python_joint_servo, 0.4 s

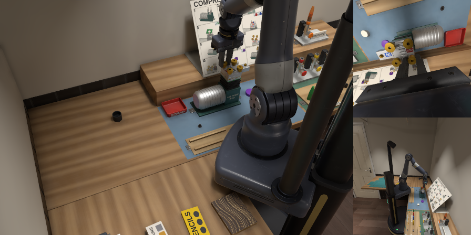R joints 46 20 107 0 52 168, 300 -251 184, 0 0 -100, 56 83 0, 21. Torso joints 580. Base. Camera -31 794 964, 32 -63 -71, -89 -46 1
arm.servo_j([0.809, 0.354, 1.876, 0.002, 0.905, 2.929])
arm.gripper.move(0.021)
torso.move(0.580)
base.move(0.000, 0.000, 0.000)

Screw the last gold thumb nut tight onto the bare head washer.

arm.servo_j([0.811, 0.354, 1.874, 0.004, 0.909, 2.374])
arm.gripper.move(0.036)
